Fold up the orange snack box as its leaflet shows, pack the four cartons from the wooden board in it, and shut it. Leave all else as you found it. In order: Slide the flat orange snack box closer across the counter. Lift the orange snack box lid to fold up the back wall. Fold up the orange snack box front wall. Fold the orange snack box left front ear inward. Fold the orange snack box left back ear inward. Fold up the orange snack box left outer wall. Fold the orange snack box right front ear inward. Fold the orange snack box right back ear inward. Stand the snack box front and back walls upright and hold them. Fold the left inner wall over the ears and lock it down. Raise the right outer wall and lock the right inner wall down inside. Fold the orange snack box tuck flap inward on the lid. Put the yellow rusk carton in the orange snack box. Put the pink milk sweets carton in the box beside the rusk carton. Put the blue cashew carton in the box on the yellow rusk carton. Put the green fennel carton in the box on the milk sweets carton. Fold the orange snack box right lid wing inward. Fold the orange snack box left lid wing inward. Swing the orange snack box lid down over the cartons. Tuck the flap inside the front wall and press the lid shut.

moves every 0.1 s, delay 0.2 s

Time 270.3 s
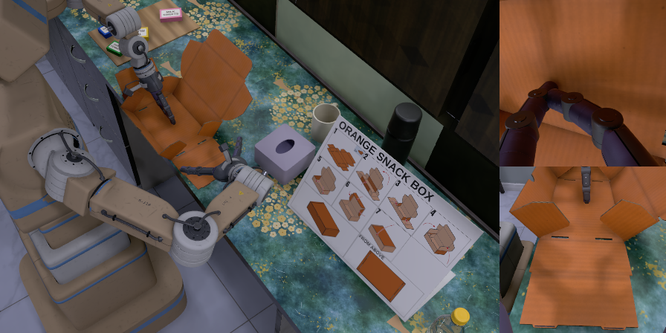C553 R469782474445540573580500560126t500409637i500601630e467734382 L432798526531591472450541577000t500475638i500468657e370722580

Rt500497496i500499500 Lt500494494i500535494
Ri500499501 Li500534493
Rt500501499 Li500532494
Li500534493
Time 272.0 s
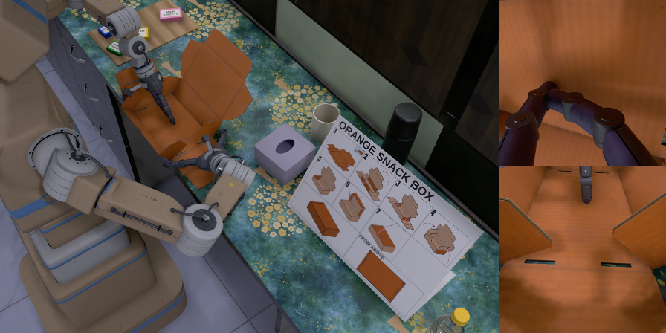C553 R454797495445540573580500560126t500399626i500602629e468748395 L432798526531591472450541577000t500475637i500468657e370722580

R497495502t500501500i500499500 Lt500493494i500535493
R498493500500500500500t500503502i500495504 Li500532493
R498492499t500508505i500488508 Lt500492493i500534493
R499491498t500512508i500482512 Lt500494495i500532493
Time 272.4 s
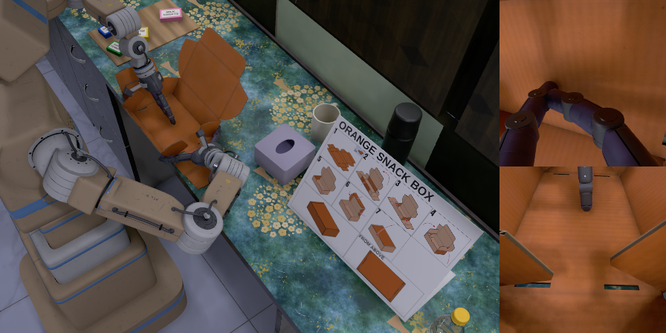C553 R451797499446540574581500559126t500401628i500599631e468749397 L432798526531591472450541577000t500475637i500468657e370722580

R500490499i500484510 Lt500492493i500535493
R499489499t500510506i500484508e503492500 Li500532494
R499489499t500514509i500480508 Lt500493494i500535493
R499489499t500514508i500482506 Lt500494494i500532495
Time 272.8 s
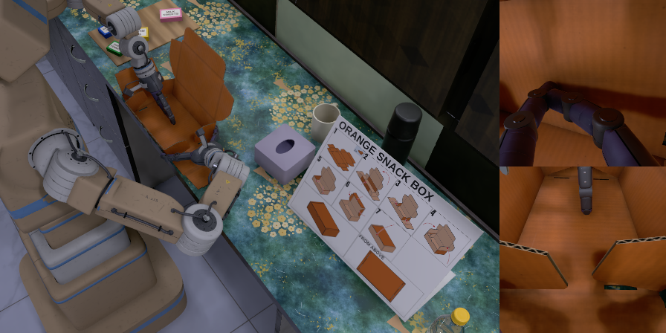C553 R452795498446540574581500559126t500411635i500587639e468748395 L433798526531591472450541577000t500475637i500468656e370721580

R500490498t500512506i500485505 Lt500492492i500535494
R500489499t500520509i500477508 Lt500490490i500532495
R500489498t500518508i500478508 Lt500492493i500534494
R500490499t500515507i500481508
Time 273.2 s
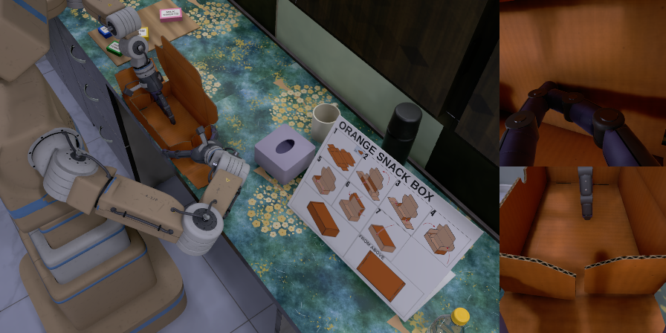C553 R452792497446540574581501559126t500420641i500577642e468746394 L432798526531591472450541577000t500475637i500468657e370721580

Rt500510505i500486506 L497509500t500494495i500534493
Rt500515506i500478508
Rt500518507i500474508 L497509500t500492493
R499496500t500519507i500473508 Lt500491493i500532493
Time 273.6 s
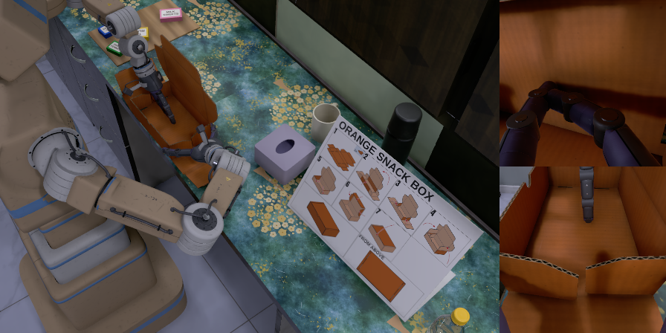C553 R452790496445540573580501560126t500420643i500579643e468745394 L432797526532591472450541576000t500475637i500467657e370721580

Rt500518507i500474508 Lt500493495i500534492
L497508501i500532493
L497499501t500493494i500536492
L496487501504499502500i500532494
L494472503506499499500i500530495
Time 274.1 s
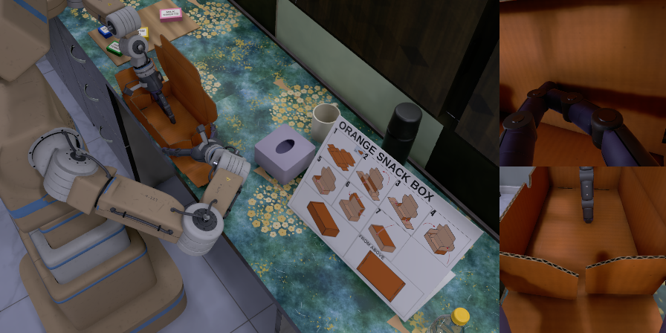C553 R452790496445540573580500560126t500420643i500579643e468745394 L433797526531591472450541577000t500475637i500468656e370721580

L493460504509498496500t500492493i500516499
Rt500517506 L492456507511498493500t500492492i500512500
L493456509513498491500i500516499
L496458513515498488500i500515499e495460493
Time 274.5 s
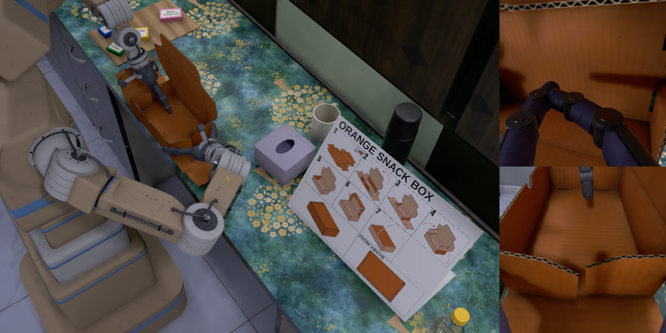C553 R452789496445540574580500560126t500420643i500579643e468745393 L430783528537592484450534579000t500475637i500468657e370710579

L500460516516498486500t500493493i500515499e493454489
Ri500473508 L505463520516498485500i500514498e491454487
L510468522515498487500t500491493i500513498e493466488
L519480524509499492500t500489491i500514498e496488496
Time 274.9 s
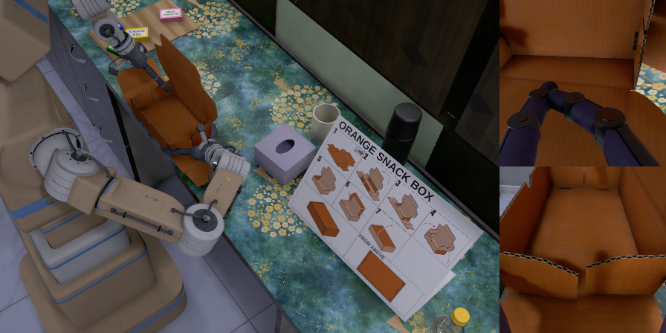C553 R452789496446540574580500559126t500420643i500579643e468745393 L431768534552585502453526584000t500476637i500468657e368697577

Ri500472508 L527492525t500493494i500513498
L529501524501500499500t500493494
L525505520t500494495i500518497
L522509518i500516498
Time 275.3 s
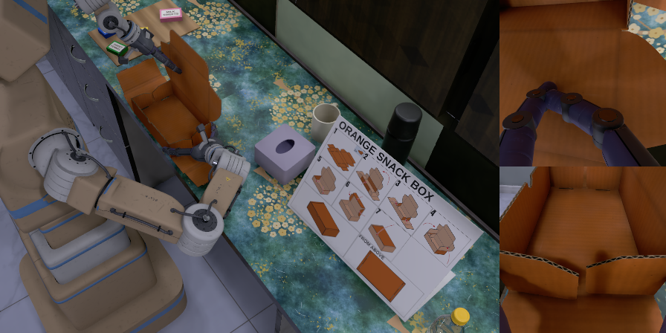C553 R452789497446540574581500559126t500421643i500579643e468745393 L440761544559580512454522586000t500474636i500467656e365689575

Ri500470509 L520514517t500493494i500518498
L519519516i500516499
L516520513t500494495i500515499
L508513508t500495495i500514500
